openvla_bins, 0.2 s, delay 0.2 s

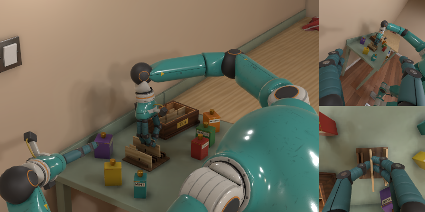R -25 118 1746, 13 94 33, -61 34 -72, 0, tips 0 -9 144, 12 6 146, -12 7 146. L -220 114 1222, 19 -15 97, 92 -31 -23, 126, tips 0 75 145, 12 -74 147, -12 -74 147. Base. Camera 918, 1 -91 -42

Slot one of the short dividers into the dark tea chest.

131 116 139 128 87 109 1 128 128 128 128 128 128 128 128 128 128 128 128 128 128 128 255 128 128 128 128 128 128 128 128 128 128 128 128
